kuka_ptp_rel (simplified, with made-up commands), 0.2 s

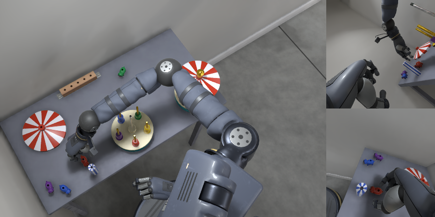R joints 81 16 -100 87 87 -50 18, 482 75 880, -29 -5 -96, 51 83 -20, 22, tips 15 21 124, 15 72 125, 6 44 74, -10 40 66, -22 40 59. L joints -21 -2 -75 113 -115 -105 56, 240 44 931, 51 61 -60, -63 -21 -75, 25, tips 16 -19 107, 17 -75 107, 6 -43 74, -10 -40 66, -21 -39 59. Torso joints 706. Base. Camera 104 154 2216, 19 -30 -94, -77 -63 4

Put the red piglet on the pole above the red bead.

R: PTP_REL {A1 -3.03, A2 -3.60, A3 -0.72, A4 -7.54, A5 2.01, A6 0.81, A7 -6.85}
R: GRIP(22.2)
L: PTP_REL {A1 0.06, A2 0.13, A3 0.16, A4 -0.51, A5 0.29, A6 -0.16, A7 0.61}
L: GRIP(25.0)
SET_torso({t1 3.4})
